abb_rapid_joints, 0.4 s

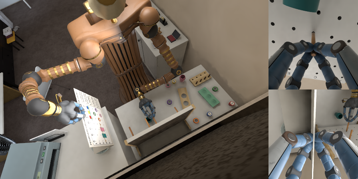R joints 96 104 -60 111 127 -106 -14, 440 -496 1351, 1 21 -98, 75 65 15, 3, tips 0 -11 178, 12 0 178, 0 12 178, -11 0 178. L joints 27 43 -122 111 -55 -98 63, 587 -84 928, 100 -5 2, 4 52 -85, 8, tips 0 13 179, 12 0 179, 0 -14 179, -15 0 179. Torso joints 354. Base. Camera 854 -187 2141, -43 7 -90, 48 86 -17
T_ROB_R: MoveAbsJ [95.7,103.9,-59.7,110.9,126.7,-105.8,-14.0], vmax, fine, tool0;
T_ROB_R: g_MoveTo 2.6;
T_ROB_R: Set_thumb [0.0,-10.5,178.4];
T_ROB_R: Set_index [12.1,0.4,178.2];
T_ROB_R: Set_middle [0.4,11.7,178.5];
T_ROB_R: Set_ring [-11.1,-0.3,178.2];
T_ROB_L: MoveAbsJ [26.8,42.9,-121.8,110.9,-55.1,-97.5,62.8], vmax, fine, tool0;
T_ROB_L: g_MoveTo 7.8;
T_ROB_L: Set_thumb [0.0,13.5,178.6];
T_ROB_L: Set_index [12.5,0.2,179.2];
T_ROB_L: Set_middle [-0.3,-14.0,178.8];
T_ROB_L: Set_ring [-15.0,-0.2,178.9];
Set_torso [354.1];
Set_base [0.0,0.0,0.0];

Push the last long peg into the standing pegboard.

T_ROB_R: MoveAbsJ [95.7,104.0,-59.7,110.8,126.8,-105.8,-14.1], vmax, fine, tool0;
T_ROB_R: g_MoveTo 0.0;
T_ROB_R: Set_thumb [0.0,8.3,166.4];
T_ROB_R: Set_index [-4.9,-10.6,167.2];
T_ROB_R: Set_middle [-9.6,-6.4,166.5];
T_ROB_R: Set_ring [8.0,5.7,166.1];
T_ROB_L: MoveAbsJ [26.7,43.2,-121.1,109.9,-54.9,-96.4,63.5], vmax, fine, tool0;
T_ROB_L: g_MoveTo 0.0;
T_ROB_L: Set_thumb [0.0,9.6,176.8];
T_ROB_L: Set_index [7.5,0.2,176.8];
T_ROB_L: Set_middle [-0.3,-7.7,175.5];
T_ROB_L: Set_ring [-9.4,-0.6,176.1];
